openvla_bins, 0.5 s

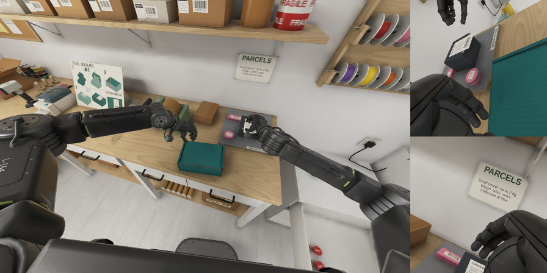R 196 -53 632, -26 13 96, 26 -95 20, 28, tips 12 19 104, 18 60 105, 3 59 105, -11 60 102, -23 61 92. L -70 14 625, -2 62 78, -91 32 -28, 15, tips 13 -24 104, 18 -52 105, 3 -51 105, -11 -51 102, -23 -55 92. Base. Head 6 49. Camera 1483, 0 -66 -75

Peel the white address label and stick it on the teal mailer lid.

150 136 141 161 188 119 88 128 128 128 128 128 128 128 128 128 128 128 128 128 128 128 125 126 130 129 132 133 0 128 122 128 128 134 128 128 134 128 128 134 128 128 135 128 128 128 128 128 128
